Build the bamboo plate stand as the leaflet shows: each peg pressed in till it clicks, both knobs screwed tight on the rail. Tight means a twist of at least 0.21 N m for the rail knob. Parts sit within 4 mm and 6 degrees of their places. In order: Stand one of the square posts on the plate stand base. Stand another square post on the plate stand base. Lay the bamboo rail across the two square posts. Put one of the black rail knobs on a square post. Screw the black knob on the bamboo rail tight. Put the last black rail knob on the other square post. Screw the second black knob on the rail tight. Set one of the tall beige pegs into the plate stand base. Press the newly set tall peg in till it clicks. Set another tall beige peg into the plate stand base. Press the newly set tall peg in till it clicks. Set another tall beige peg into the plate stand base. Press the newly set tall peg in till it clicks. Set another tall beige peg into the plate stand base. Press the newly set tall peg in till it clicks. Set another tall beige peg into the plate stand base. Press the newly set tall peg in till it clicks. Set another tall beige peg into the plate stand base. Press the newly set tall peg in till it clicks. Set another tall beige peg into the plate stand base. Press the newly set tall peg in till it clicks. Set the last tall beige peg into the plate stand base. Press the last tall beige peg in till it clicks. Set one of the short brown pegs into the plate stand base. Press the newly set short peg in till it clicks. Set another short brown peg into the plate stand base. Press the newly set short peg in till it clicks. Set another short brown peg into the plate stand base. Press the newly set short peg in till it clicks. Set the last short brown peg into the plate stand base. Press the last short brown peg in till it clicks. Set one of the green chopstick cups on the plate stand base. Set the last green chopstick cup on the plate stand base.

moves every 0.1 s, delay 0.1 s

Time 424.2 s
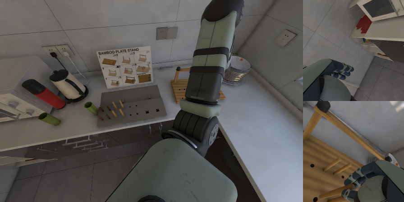C557 R584632369500600500541500591005t513531604i520548605m505548605r492535548e544525330 L357588208500600500599500488081t513510603i518411604m503411605r489410602e439506220 E452556

hold
hold
hold
R500499498
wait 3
R500506498
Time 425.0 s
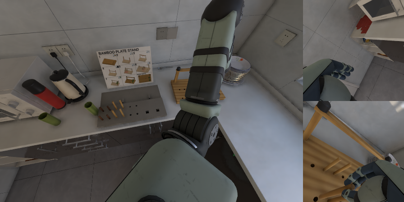C557 R584632369500600500541500591005t513531604i520548605m505548605r492535548e544525330 L357588208500600500599500488081t513510603i518411604m503411605r489410602e439506220 E452556

R500512497
R500513497
R500510498
R500506499
hold
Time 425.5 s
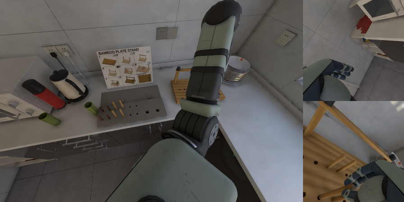C557 R584638368500600500541500591005t513531604i520548605m505548605r492535548e546529332 L357588208500600500599500488081t513510603i518411604m503411605r489410602e439506220 E452556

R500499498
hold
hold
R501500499
R501502498
R500503498
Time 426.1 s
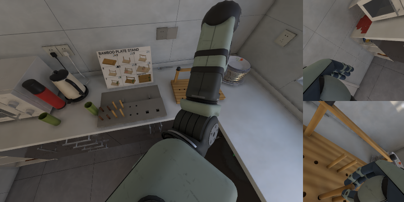C557 R584638369500600500541500591005t513531604i520548605m505548605r492535548e547529332 L357588208500600500599500488081t513510603i518411604m503411605r489410602e439506220 E452556

R500503499
R500502499
R500502498
R499503498
R498504499
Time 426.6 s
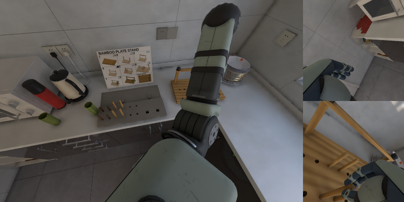C557 R584640368500600500541500591005t513531604i520548605m505548605r492535548e548531333 L357588208500600500599500488081t513510603i518411604m503411605r489410602e439506220 E452556

hold
hold
hold
R500501498
R500502498t501503499i499497499
Rt500501500i500499500m500499500
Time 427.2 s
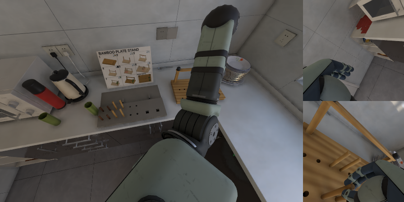C557 R583642369500600500541500591005t513531604i520548605m505548605r492535548e548531334 L357588208500600500599500488081t513510603i518411604m503411605r489410602e439506220 E452556

Rt500499500i500501500m500501500
R501499499
Rt500499500i500501500m500502500
R500499499i500501500m500502500
Rt500497500i500503500m500504500
Rt500493500i500507500m500507500r500499502
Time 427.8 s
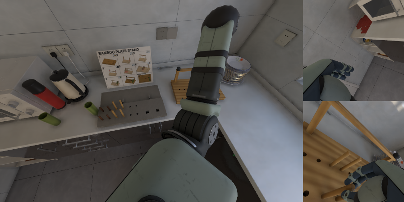C557 R583642368500600500541500591008t512529604i520550605m505550605r492535548e548532334 L357588208500600500599500488081t513510603i518411604m503411605r489410602e439506220 E452556

Rt500490500i500510500m500510501r500499504
Rt500490500i500509500m500509501r500499505
Rr500499505
hold
hold
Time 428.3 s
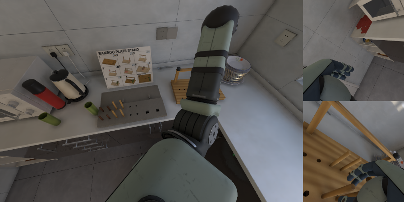C557 R583642368500600500541500591031t512518604i520561605m505561605r492534553e548532334 L357588208500600500599500488081t513510603i518411604m503411605r489410602e439506220 E452556

hold
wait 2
R500497499
R500493499
R501488499
R502482503
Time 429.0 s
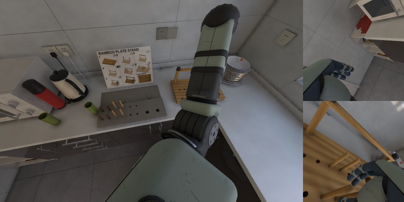C557 R583640368500600500541500591033t512517604i520562605m505562605r492534555e548531333 L357588208500600500599500488081t513510603i518411604m503411605r489410602e439506220 E452556

R503479508
R505485511
R506493512
R504497508
R502499503
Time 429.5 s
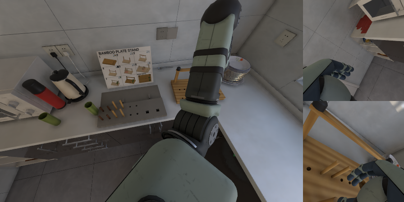C557 R586633374500600500541500591033t512517604i520562605m505562605r492534555e545527332 L357588208500600500599500488081t513510603i518411604m503411605r489410602e439506221 E452556

hold
hold
hold
hold
R500505498
R500511498
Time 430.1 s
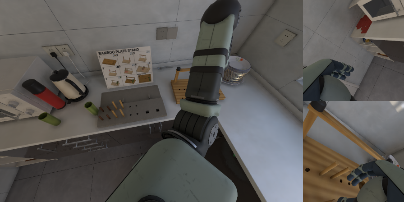C557 R586634374500600500541500591033t512517604i520562605m505562605r492534555e545528332 L357588208500600500599500488081t513510603i518411604m503411605r489410602e439506220 E452556

R500513499
R501511499
R500511498
R500511498
R501513497
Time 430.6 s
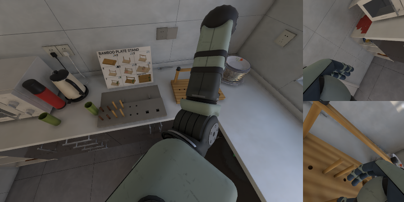C557 R586639375500600500541500591033t512517604i520562605m505562605r492534555e548532334 L357588208500600500599500488081t513510603i518411604m503411605r489410602e439506221 E452556

R501513499
R501511499
Rt500500501
Rt500499501
hold
R501509499
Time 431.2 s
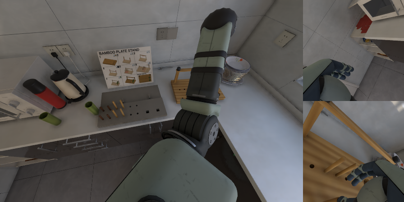C556 R586641375500600500541500591032t513518604i520562605m505562605r492534555e549533336 L357588209500600500599500488081t513510603i518411604m503411605r489410602e440506222 E452556

R501501499t500498501
R500492499501500499500t500500501i500499500m500499500
R492485502501498499500t500503500i499498500m500498500
R480482503501495499500t500502500i500499500m500499500
R466483505501491500500
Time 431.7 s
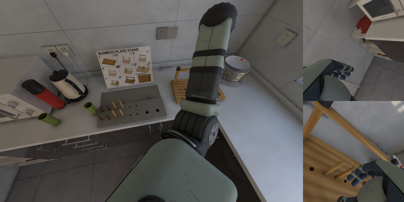C557 R583637375500600500539500592030t513518605i520560605m505561605r492534555e545530333 L356587208500600500599500488081t513510603i518411604m503411605r489410602e439506220 E452556

R455486508500489500500
R449490509500487500500
R447494508500487500500
R446495506500487500500
R446496503500486500500
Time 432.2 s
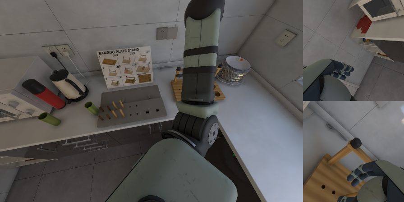C557 R557632380500600500518500598030t513518605i520560605m505561605r492534555e533524330 L357588208500600500599500488081t513510603i518411604m503411605r489410602e439506220 E452556

R446496500500486500500
R446497498500487500500
R445498496500487500500
R446499494500487501500
R446499492500487501500
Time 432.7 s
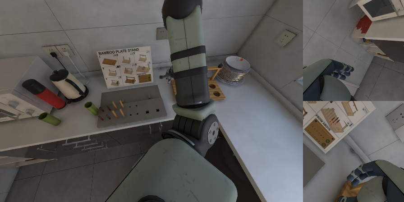C557 R527630380501600500492500600030t513518605i520560605m505561605r492534555e518522326 L357588208500600500599500488081t513510603i518411604m503411605r489410602e440506220 E452556

R447500491500487500500
R447500488500487500500
R448500486500487500500
R448501484500486500500
R448502482500486500500
